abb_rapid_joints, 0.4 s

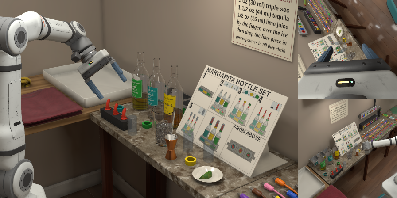R joints -49 3 106 -41 79 0, 435 216 291, 45 -47 -76, -71 34 -62, 95. Torso joints 398. Base. Camera 23 -1228 865, 33 86 -38, 93 -36 0
MoveAbsJ [-49.4,3.3,105.6,-40.9,79.4,0.4], vmax, fine, tool0;
g_MoveTo 95.0;
Set_torso [397.7];
Set_base [0.0,0.0,0.0];

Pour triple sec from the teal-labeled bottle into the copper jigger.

MoveAbsJ [-53.7,3.3,106.1,-55.7,79.3,-14.3], vmax, fine, tool0;
